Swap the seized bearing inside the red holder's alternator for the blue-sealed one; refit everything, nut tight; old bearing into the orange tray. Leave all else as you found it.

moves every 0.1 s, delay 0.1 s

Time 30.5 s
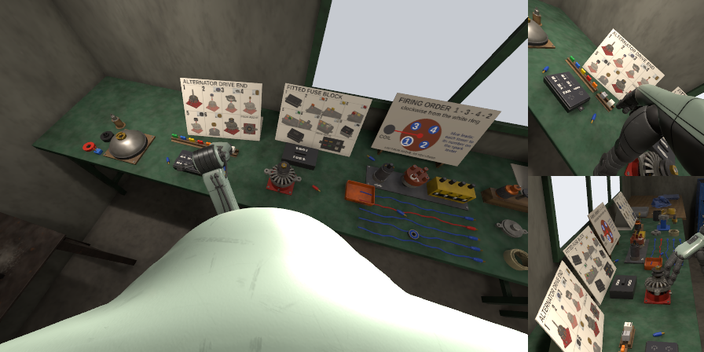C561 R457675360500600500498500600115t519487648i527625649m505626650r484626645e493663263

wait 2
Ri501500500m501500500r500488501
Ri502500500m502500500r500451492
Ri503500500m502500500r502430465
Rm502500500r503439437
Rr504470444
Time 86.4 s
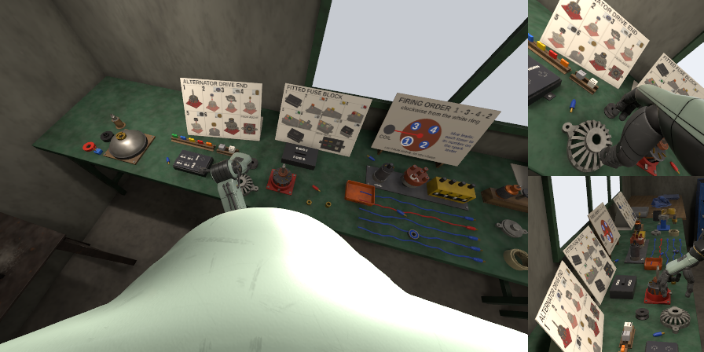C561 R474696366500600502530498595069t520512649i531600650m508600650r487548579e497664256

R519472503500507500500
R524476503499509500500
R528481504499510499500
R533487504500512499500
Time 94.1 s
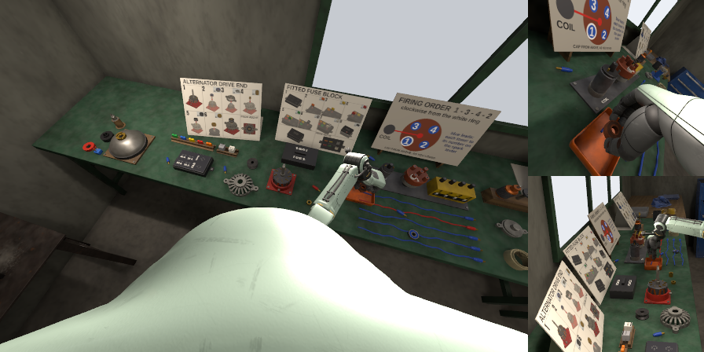C561 R616712356502600500600498499034t520530648i531582650m508583649r487552567e531652284

R501524496
R500522499
R500517500
R499512500
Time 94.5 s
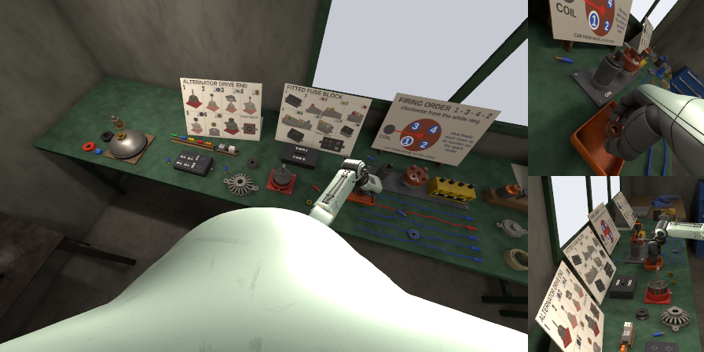C561 R617722354502600500600498499034t520530648i531582650m508583649r487552567e532651284

R499506500
hold
hold
R500503500t502511498i499494499m500495499
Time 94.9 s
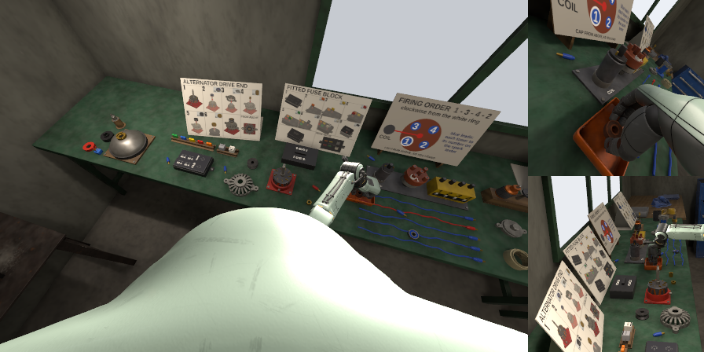C561 R617724355502600500600498499033t520530648i531582650m508583649r487552567e533651285

Rt500501500i500499500m500499500
R500502500t500499500i500501500m500501500
hold
Rt500499500i500501500m500501500
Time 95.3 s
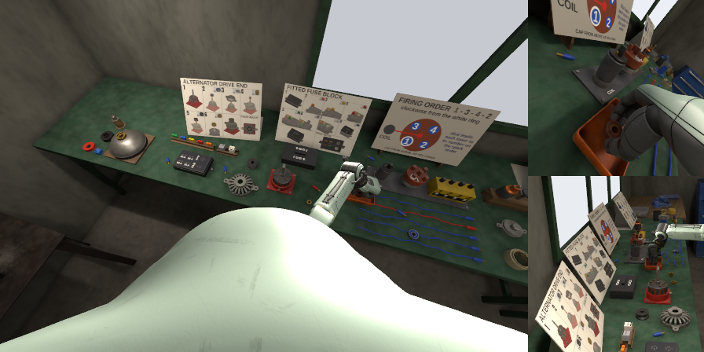C561 R617724355502600500600498499036t519529648i531583650m508584650r487552567e533651284

R498501499t500499500
Rt501495500i500505500m500505500r500500501
R499499500t500489500i499510499m500509499r500498505
R500489500t500484500i499513499m500512499r500498506
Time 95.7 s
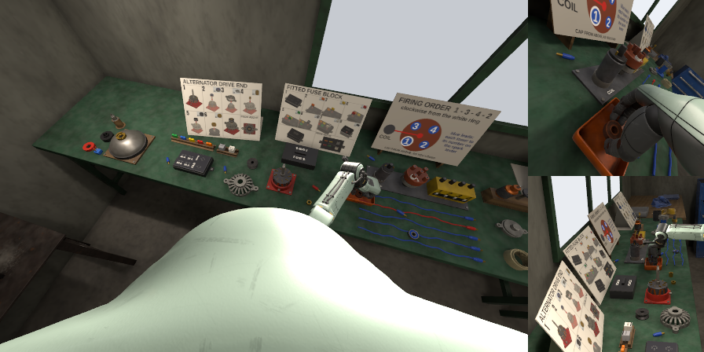C561 R617724354502600500600498499039t519528648i531585650m508586650r487552567e532651284

R501479499t500485500i500511500m500510500r500499506
R506474494500498500500t500493500r500499507
R513475487500495500500t500499501i500502501r500499506
R524485477500491500500r500498505
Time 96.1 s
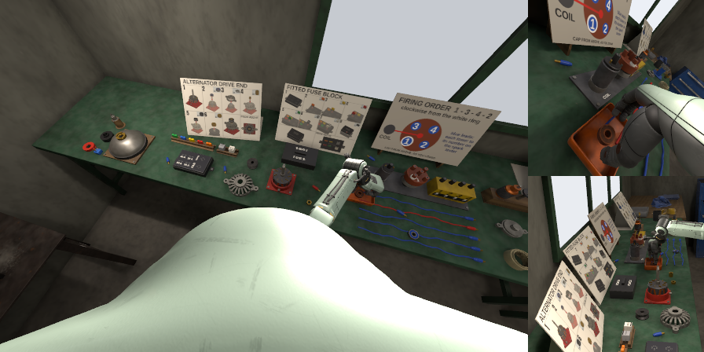C561 R618716353503600500600497501068t519512648i531599650m508599650r487550575e532652282

R533496469500488500500
R537500466500487500500
R536500466500487500500
R536500466500487500500
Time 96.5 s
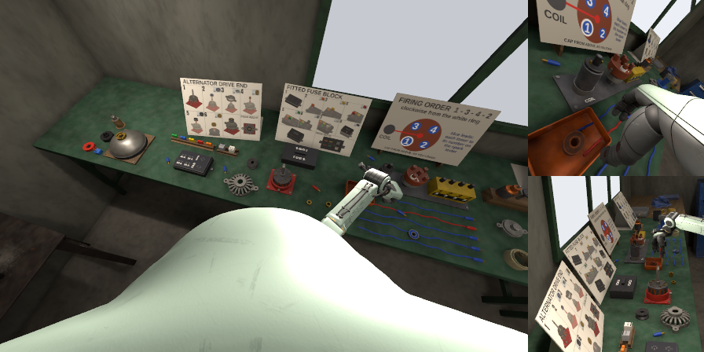C561 R631713341502600500598498518067t519513649i531599650m508599650r487548579e536654275

R536500466500487500500
R536500466500487500500
R536499466500487499500
R536500466501487499500
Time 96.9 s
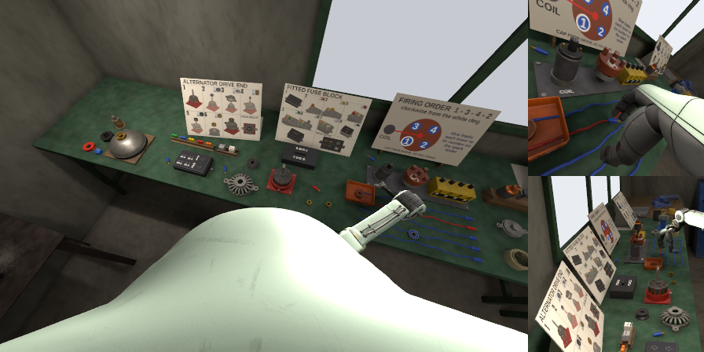C561 R647713326501600500593499538067t519513649i531599650m508599650r487548580e545651269

R535500467501487500500
R531504471500489500500
R524510477500491499500
R513516487500495499500
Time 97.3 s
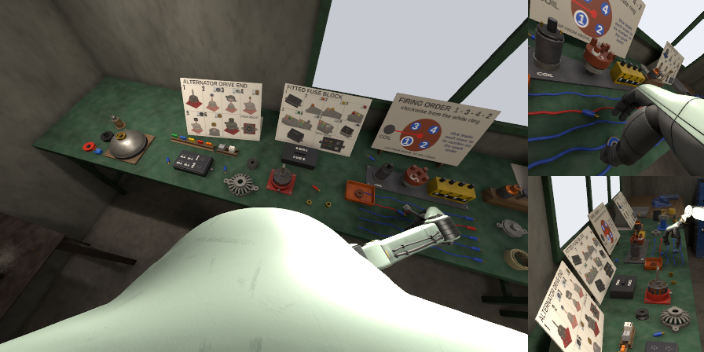C561 R663714311501600501584498555067t519513649i531599650m508599650r487548580e558645264

R504518496
R499511500
hold
hold
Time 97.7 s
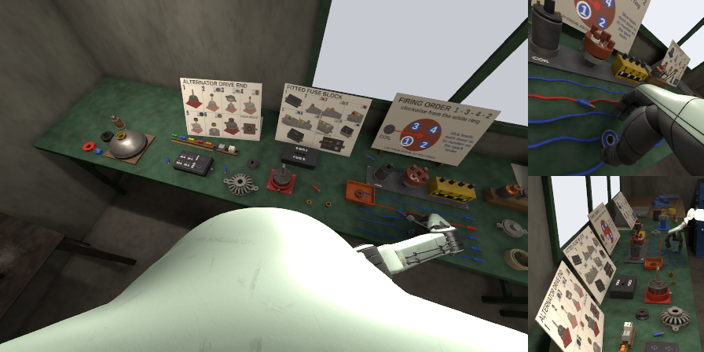C561 R666720308502600502581498559067t519513649i531599650m508599650r487548580e564641262

R500500500
hold
R500500499
R498500494
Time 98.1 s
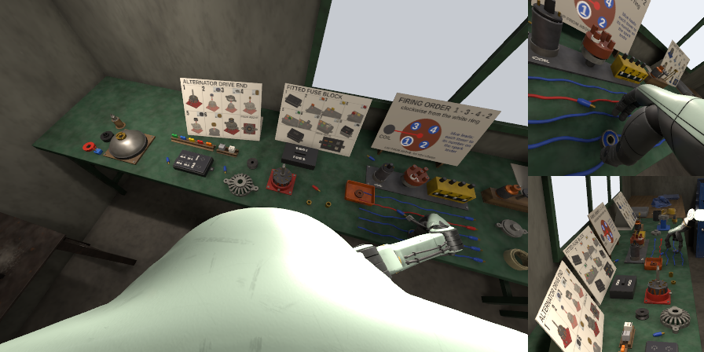C561 R666720308502600502581498558067t519513649i531599650m508599650r487548580e563641263

R496500489
R497500491
hold
hold
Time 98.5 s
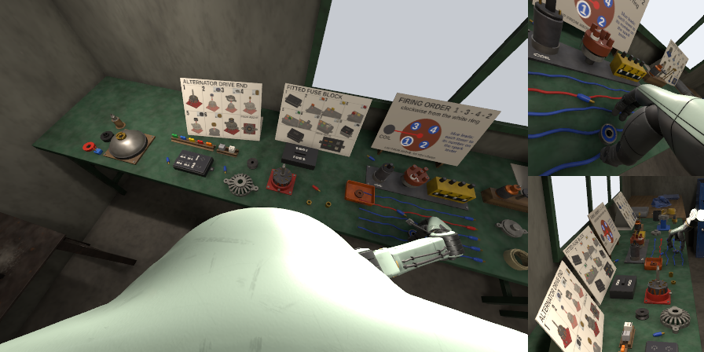C561 R665720305502600502581497558067t519513649i531599650m508599650r487548580e562643261

hold
R499503500i500499499m500498500
R499506500t500504499i500496499m500495500
R499507500i500495500
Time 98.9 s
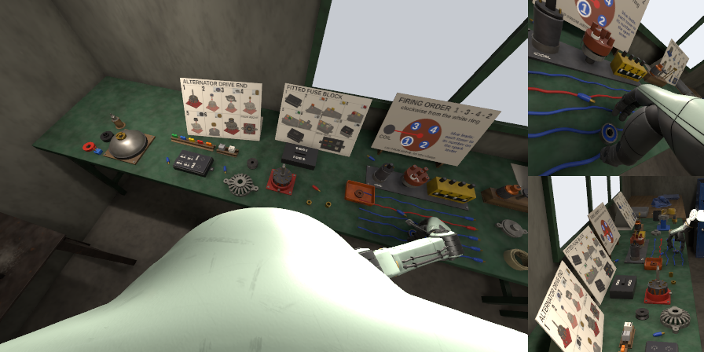C561 R665721304502600501581498558066t519513649i531598650m508598650r487548580e562643261

R500507500t500504499i500495500m500495500
R500507500t500504500i500495500m500495500
R501505500t500504500i500495500m500495500
R500504500i500496500m500495500
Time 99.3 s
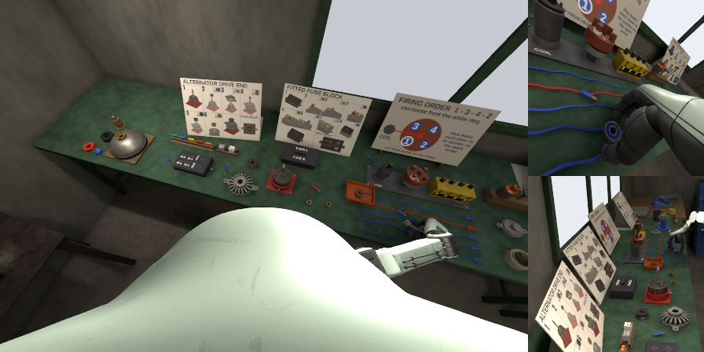C561 R665724305502600502581498558055t520518648i531592650m508592650r487548580e563642261

R500503500t500504500i500496500m500495500
Ri500495500m500495500
Rt500504500m500495500
Rt500504500i500496500m500495500
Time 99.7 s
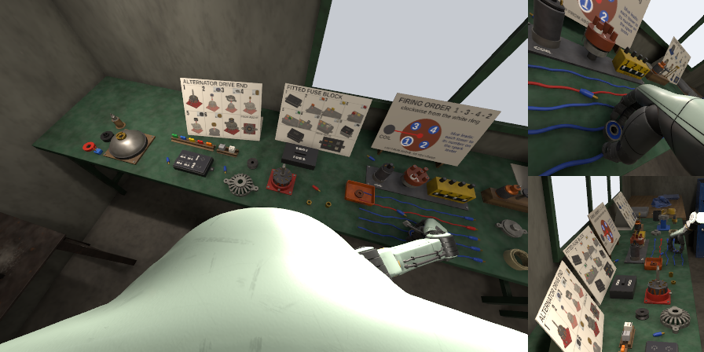C561 R665725305502600501581498558046t520521648i531587650m508586650r487548580e564641261

Rt500505500i500496500m500495500
Rt500505500i500496500m500495500
Rt500505500i500496500m500495500
Rt500505500i500496500m500498500
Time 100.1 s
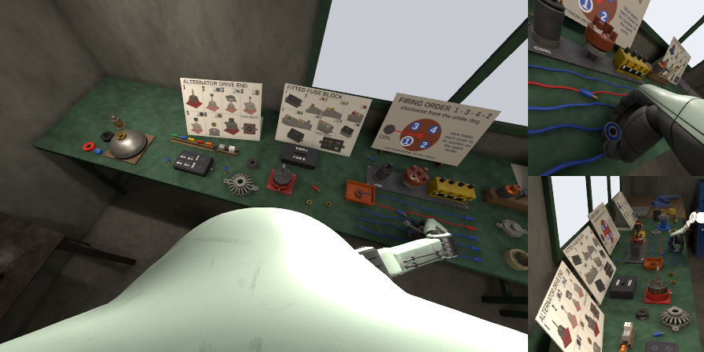C561 R665725305502600501581498558038t520524649i531582650m508580650r487548580e564641261

Rt500501500i500496500m500501500
Rt500505499i500499500m500497499
Rt501514498i499495499m500493498r500501497
Rt502523495i499492497m500489496r500500496
Rt502525494i499490497m500489496
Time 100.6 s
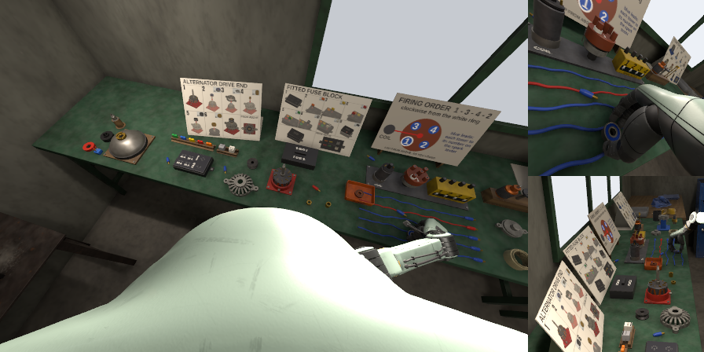C561 R665725305502600501581498558036t520524649i531580650m508579650r487548579e564641261

R499500500t502525494i499489497m500488496r500500497
R499489500r500500497
R500475500r500500497
R499462500r500500497
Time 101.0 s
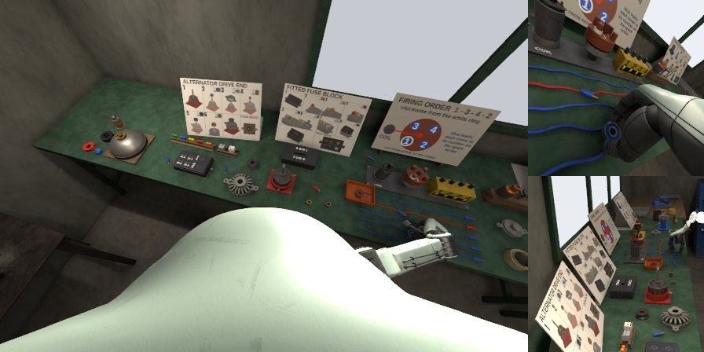C561 R665723304502600501581498558034t520526649i531579650m508579650r487548574e562642261

R497454501r500501497
R495454503
R491457505500499501500r500501497
R486462507
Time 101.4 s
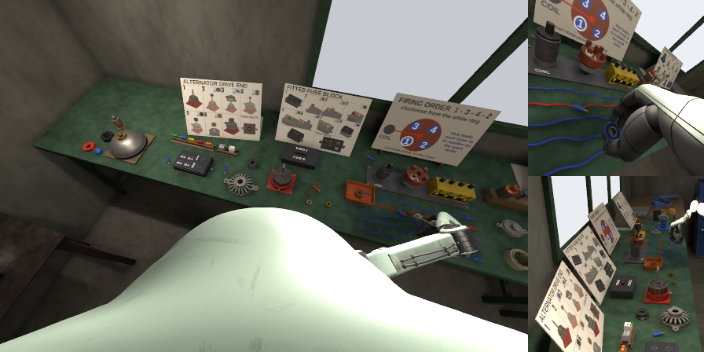C561 R663703305503600502581497558034t520526649i531579650m509578650r487549571e557647260

R483466509
R478471510500499501500r500502499
R474475512500498501500
R470480515500498501500
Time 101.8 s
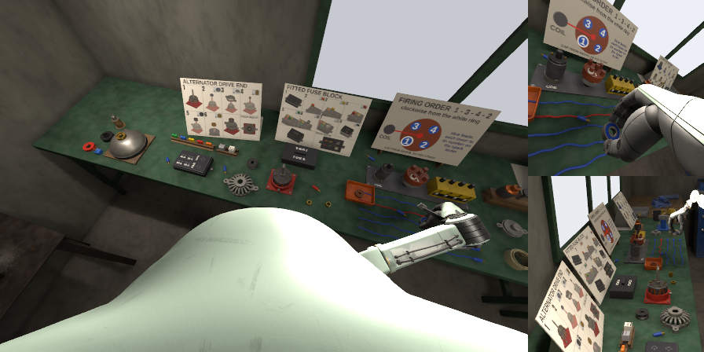C561 R656689309503600502580497559034t520526649i531579650m509578650r487550568e553649261

R466484517500498501500
R461490518499498501500
R458494520499498501500
R455497522500497501500
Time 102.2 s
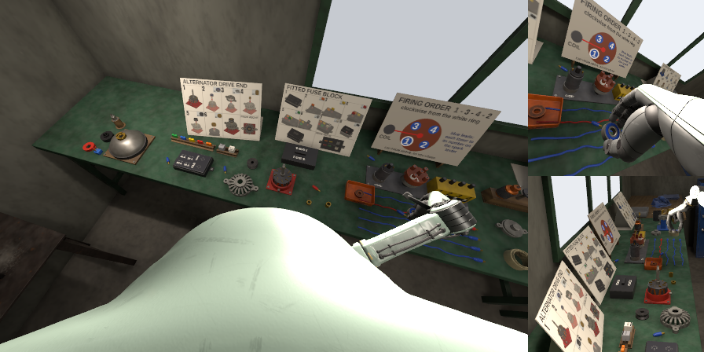C561 R641682316502600501579497561034t520526649i531579650m509578650r487551568e543654262

R453499523500497501500
R452501523500497501500
R451501523
R451500523500498501500
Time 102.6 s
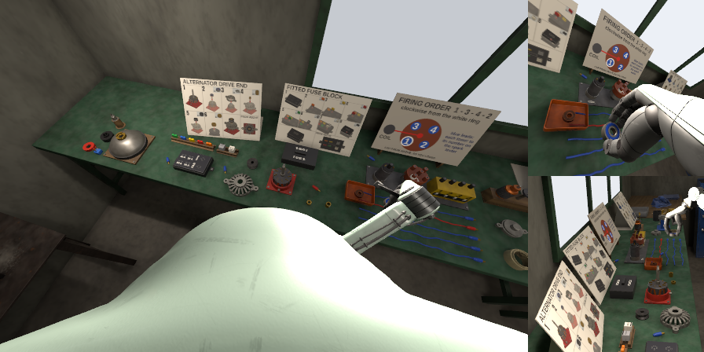C561 R620682325502600501576497565034t520526649i531579650m509578650r487551568e531659262

R452500523500497501500
R452501523500497500500
R453501522500497500500
R452501522500497501500
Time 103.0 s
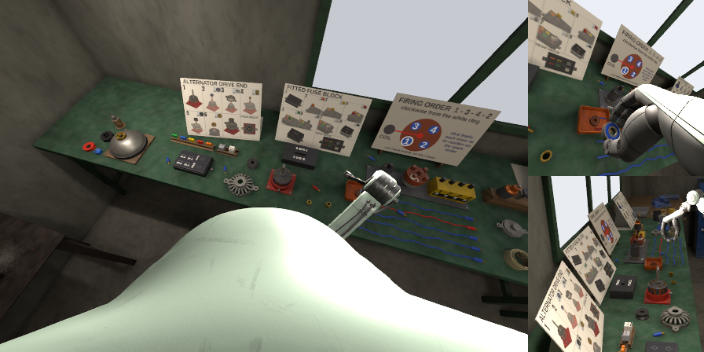C561 R599682336503600501574497567034t520526649i531579650m509578650r487551568e519662260

R452501522500497501500
R453500523500497501500
R452500523
R452500523501498501500
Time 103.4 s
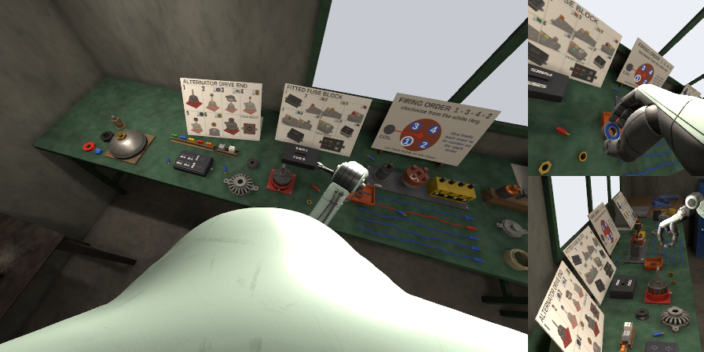C561 R577682346502600501571498570034t520526649i531579650m509578650r487551568e511663259

R452500522501497501500
R452500522500497501500
R453501522500497501500
R453501523500497501500
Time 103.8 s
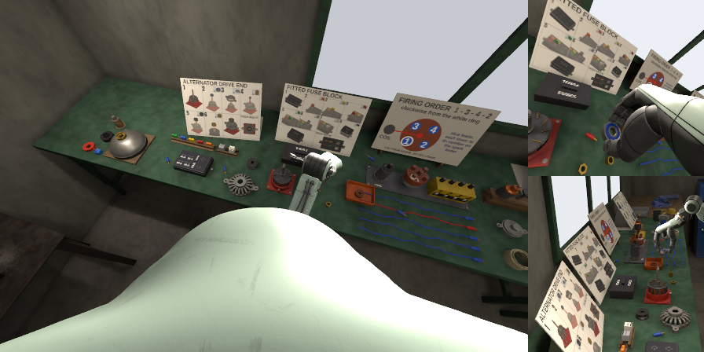C561 R556682356502600501569497572034t520526649i531579650m509578650r487551568e507663259

R452500523500497501500
R453500521500497501500
R457500520
R466500516501498501500
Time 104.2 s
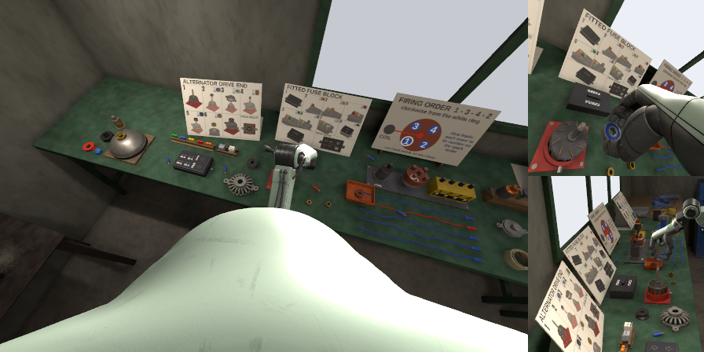C561 R534683366502600501566498575034t520526649i531579650m509578650r487551568e504663263

R476500511
R488499506
hold
hold
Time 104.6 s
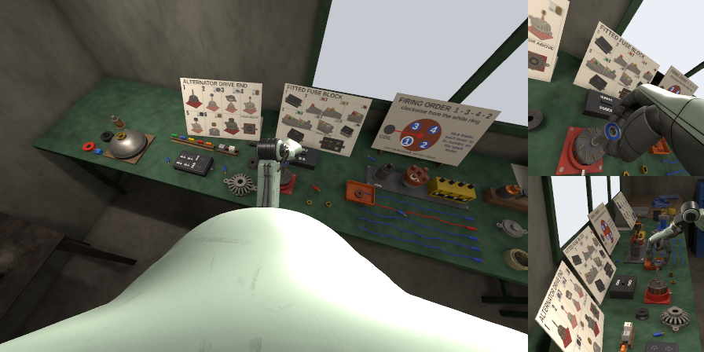C561 R523682371502600502565497576034t520526649i531579650m509578650r487551568e502662266

Rt503524494m499487495r499500499
R500501500
R502504501
R504506502
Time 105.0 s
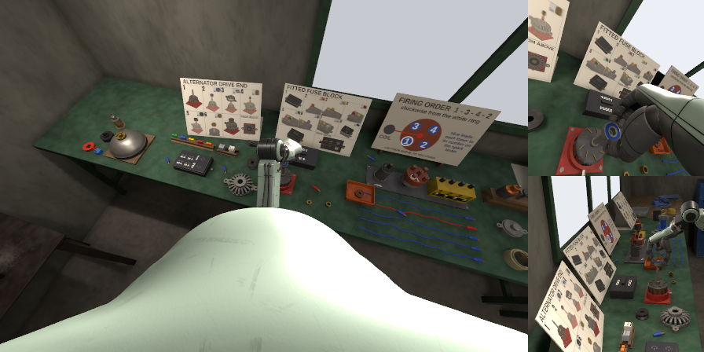C561 R523683371501600502565498576034t521526649i531579650m508578650r486551567e502662266

R503507501
R501507500
hold
hold
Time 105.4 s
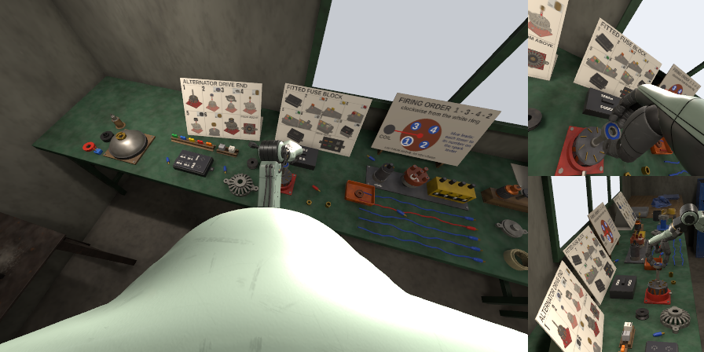C561 R524686372501600502565498576034t521526649i531579650m508578650r486551567e502662265

hold
hold
R500510500
R500520500
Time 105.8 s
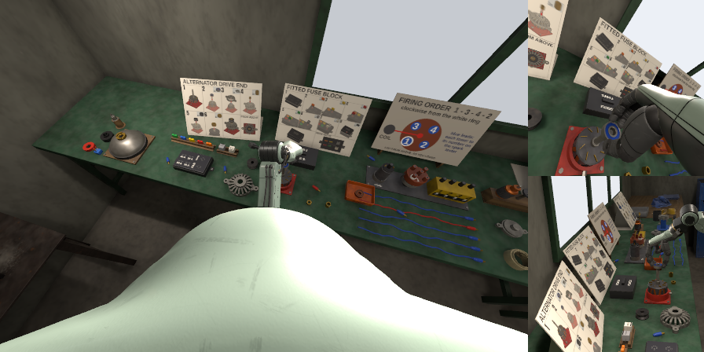C561 R524686372501600502565498576034t521526649i531579650m508578650r486551567e502662265

R500525500
R500525500
R500523500
R500520500
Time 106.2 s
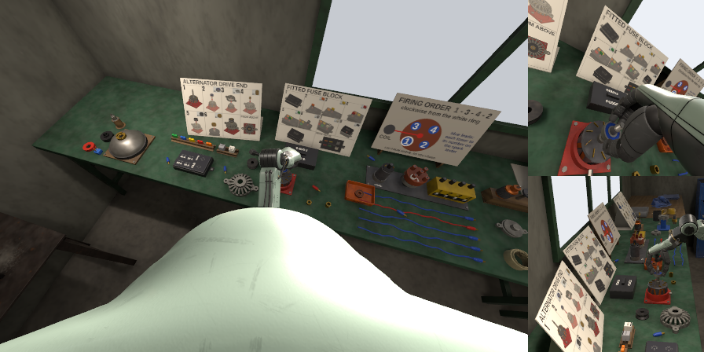C561 R524698372501600502565498576034t521526649i531579650m508578650r486551567e502663262

R500515499
R500511499
R500506500
Rt501524494
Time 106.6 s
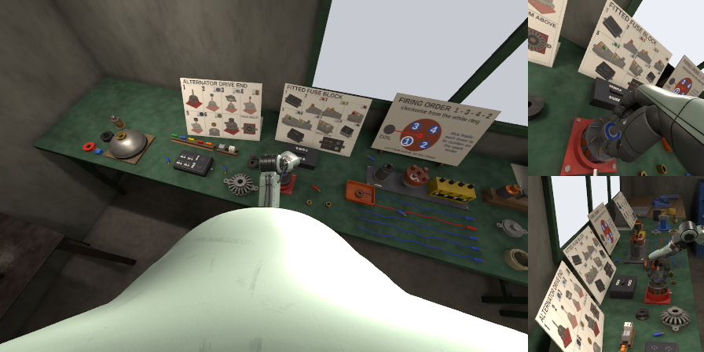C561 R524703372501600502565498576034t521526649i531579650m508578650r486551567e502663260

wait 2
Rt500512498i499494499m500494498
R500502500t501500500i500500501m500499500
R500501500t500499500i500501500m500501500
hold
Rt500500499i500501499m500501500
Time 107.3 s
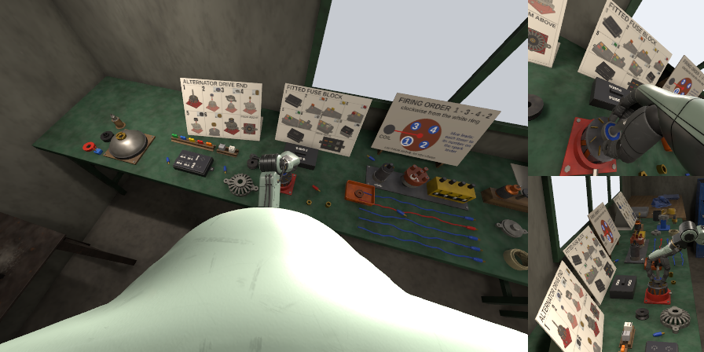C561 R524703372501600502565498576037t521524649i531580650m508579650r486551567e502663260

Rt500499500i500501500m500501500
R500499499t500496500i500506500m500505500r500500501
R500497500t499492500i500511500m500514499r500498506
R500487500t499491500i500512500m500515499r501497508
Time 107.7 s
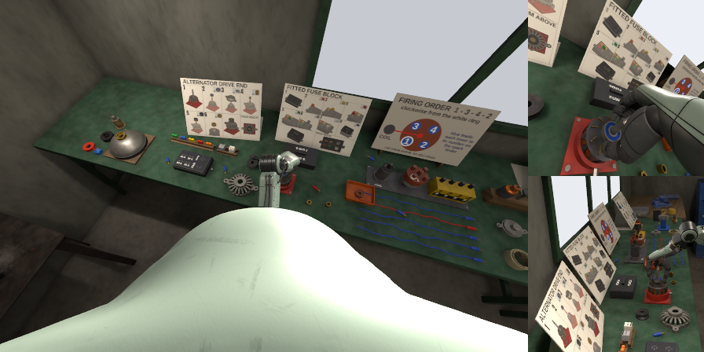C561 R524703372501600502565498576043t521522649i531584650m508582650r486551568e502663260

R500474500t499495500m500510500r501497508
R500462500t499499500i499504500r501499506
R497455500499499500500t500502500r500500504
R486462499499496500500r500500503
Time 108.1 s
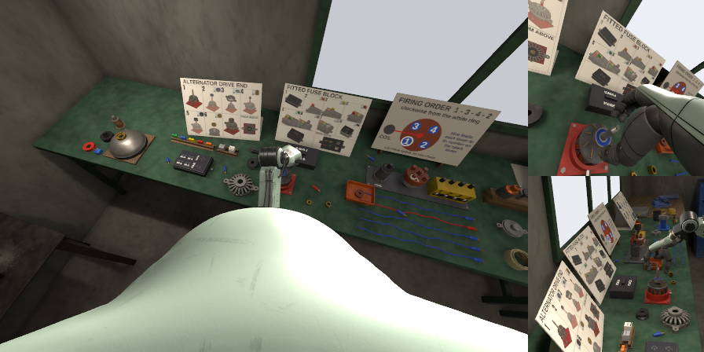C561 R524690372501600502565497576061t520515648i531594650m508595650r487548577e502663263

R472475497499493500500t500502500
R459488495500491500500r500500501
R450496494500489500500
R447500494499487500500
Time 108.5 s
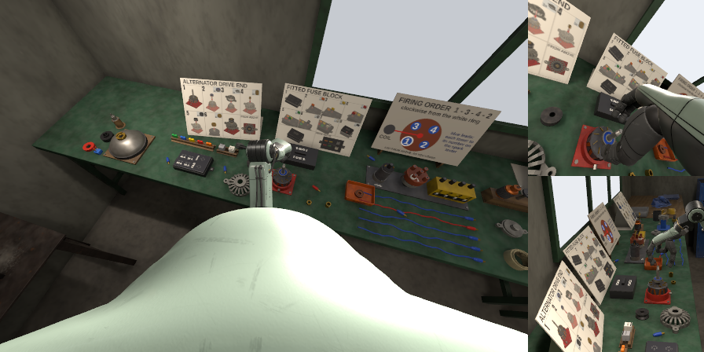C561 R510681370501600503555497583059t520517648i530595650m508595650r487548579e500663264

R448502494499487500500
R451505494500489501500
R456509495500490501500
R462515496500491501500
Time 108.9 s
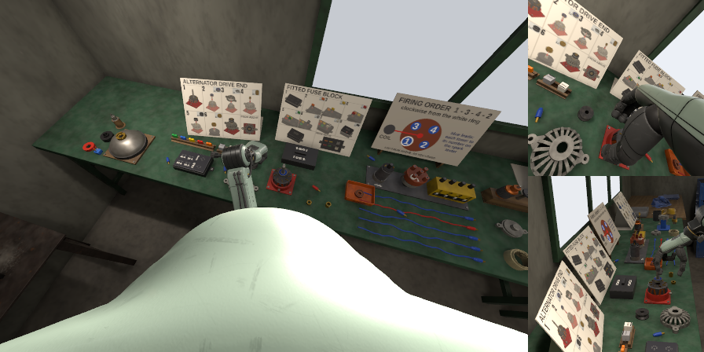C561 R488682367502600502540497592059t520517648i530595650m508595650r487548579e497663261

R468521496500492501500
R476528497500494501500
R482535498500495501500
R489540499500497501500
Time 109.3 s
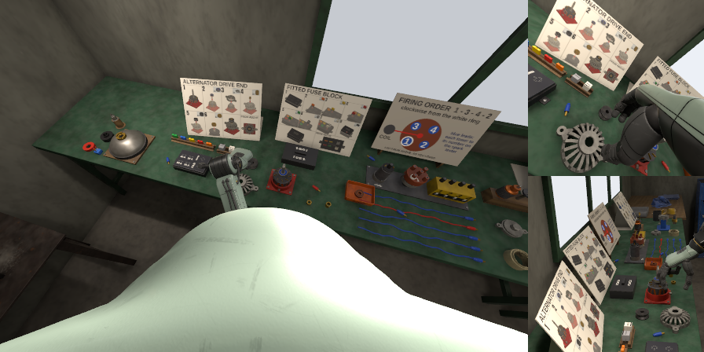C561 R475693366501600502529497596059t520517648i530595650m508595650r487548579e496664258

R495543499
R498537499
R500527499
R501514499
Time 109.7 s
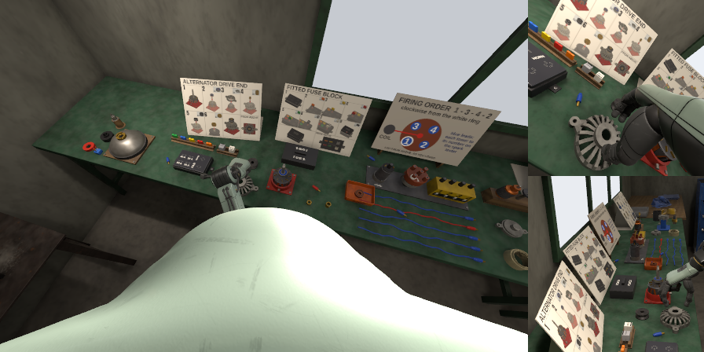C561 R472709366501600502528498596059t520517648i530595650m508595650r487548579e497664254

R501504500
R500500500
hold
R500501500
R500506501
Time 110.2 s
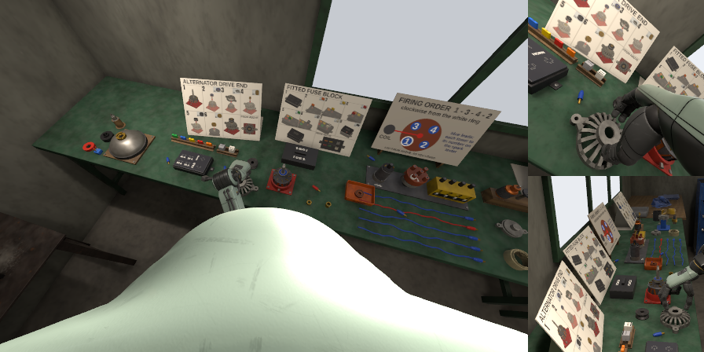C561 R472712366501600502528498596059t520517648i530595650m508595650r487548579e498664254

R500511501
R500513500
R500511500
R500507500
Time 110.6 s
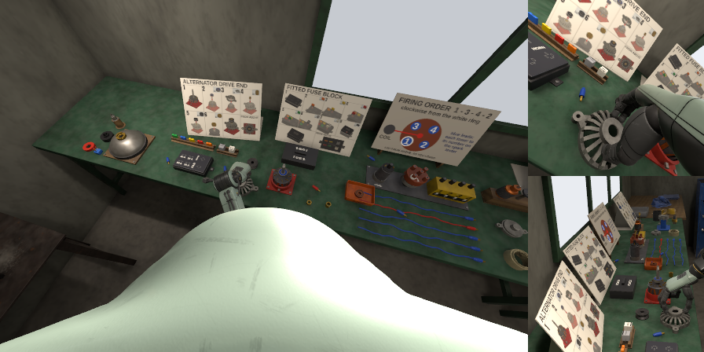C561 R472716366501600502528498596059t520517648i530595650m508595650r487548579e497664254

hold
hold
Rt500503500i500497500m500496500
Rt500505500i500495500m500495500
Rm500495500
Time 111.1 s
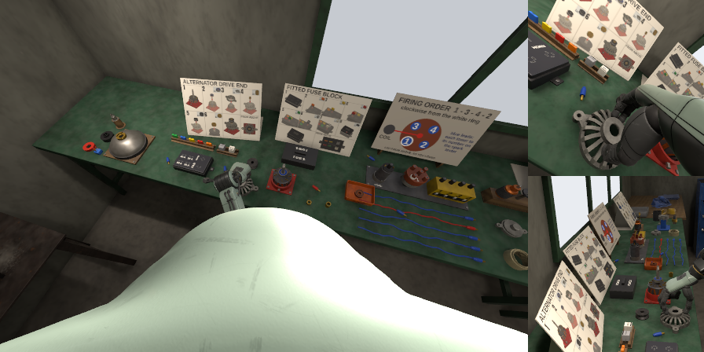C561 R472717366500600502528498596058t519517648i530594650m508594650r487548579e497664254

Ri501500500m500500499
Ri500501500
Rt500505500
hold
Rt501505500m500500501
hold
hold
Rt500505500
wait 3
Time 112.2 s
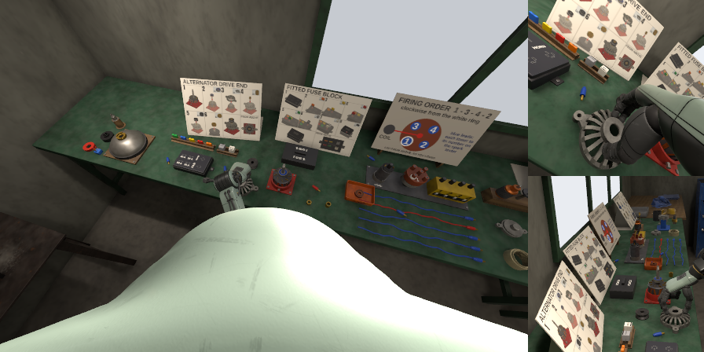C561 R472717366500600502528498596054t519521649i531593650m508594650r487548579e497664254

R501503500t501505500
hold
hold
Rt500505500
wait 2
Rt501507499i500496500m500495499
Rt502521496i499489499m500489497r500501497
Rt503535490i499482497m499482495r500500496
Rt503538488i498481496m499482494
Rt503538488i498481496m499481494r500500497
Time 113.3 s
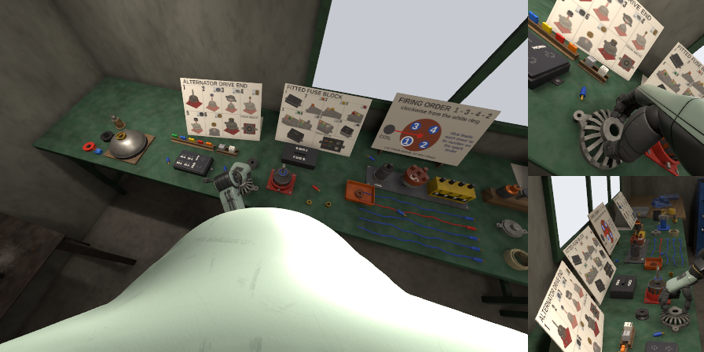C561 R472717366500600502528498596048t520525648i531591650m508592650r487549576e497664254

Rr500500497
Ri498481496r500500497
Rr500501497
Rr500501497
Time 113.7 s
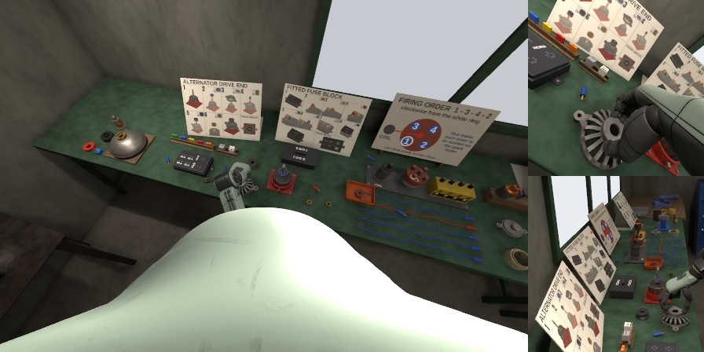C561 R472717366500600502527498596047t519525648i531591650m507592650r487549573e497664254

hold
Rr500501497
hold
hold
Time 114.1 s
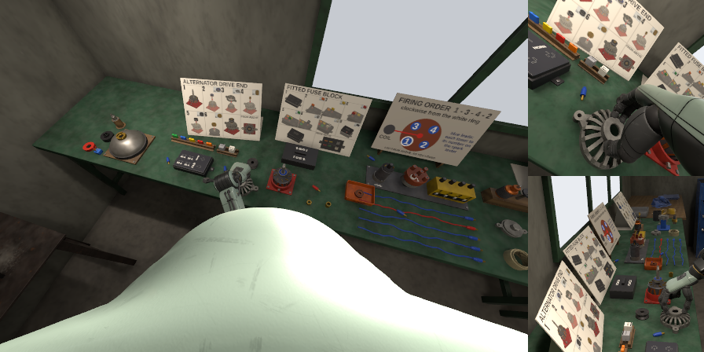C561 R472717366500600502527498596047t519525648i531591650m507592650r487550569e497664254

R501492500r500501498
R501480500
R501465501
R502456500
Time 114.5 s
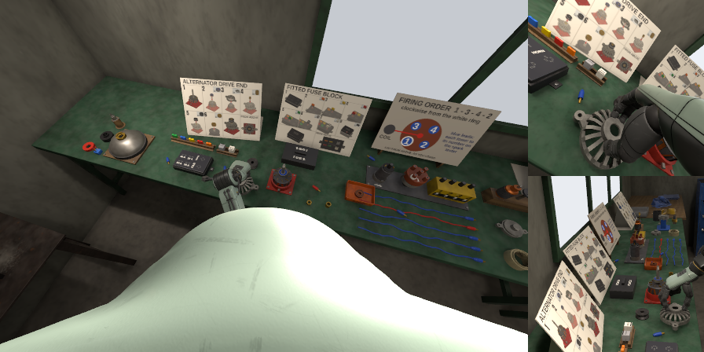C561 R472711365501600502528498596047t519526648i531590650m507592650r487551567e498664253

R504454500
R507457501
R511462502
R515466503
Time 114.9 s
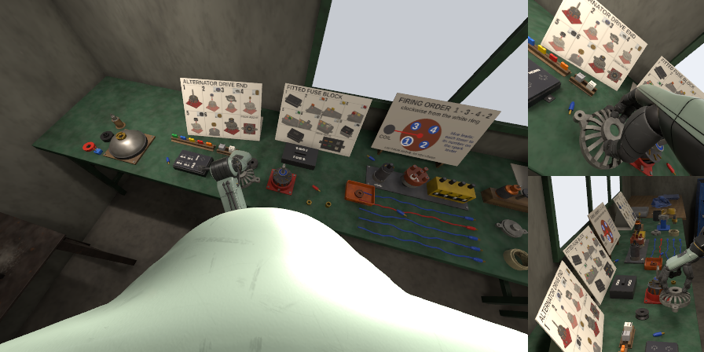C561 R475692366501600503528497596047t519526648i531590650m507592650r487551567e497664256

R519469503
R522472503
R527478502
R530482503
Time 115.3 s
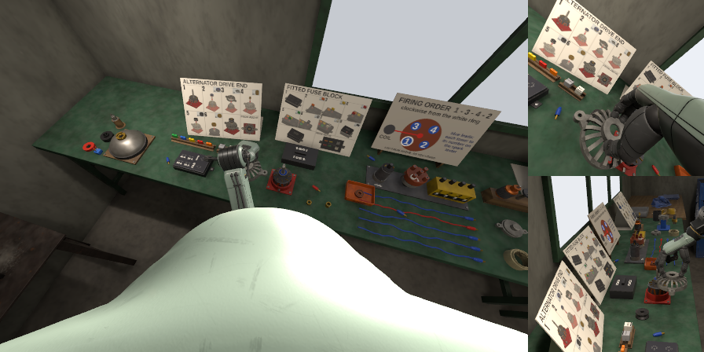C561 R484679367500600503528497596047t519526648i531590650m507592650r487551567e497663261

R534485504
R537489504
R541493504
R544496505
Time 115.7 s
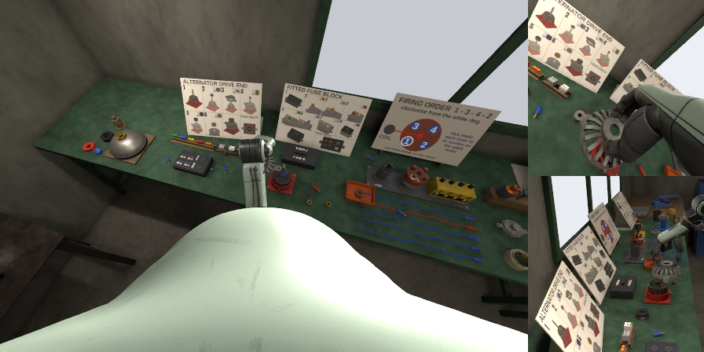C561 R499674369500600502527498596047t519526648i531590650m507592650r487551567e499663264

R545499505
R543500504
R534500503
R523499502
